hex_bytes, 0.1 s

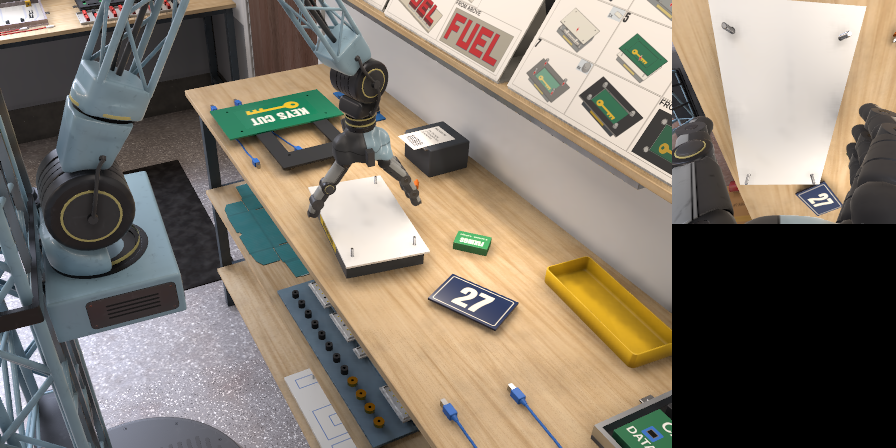R 43 792 1211, 3 100 1, 96 -4 27, 152, tips 0 -106 168, 30 103 170, 0 103 170, -30 104 170. Camera 869, -1 57 82, 100 2 0

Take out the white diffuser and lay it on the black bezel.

7F97FC882800800800000800800800800800800800800800800800800
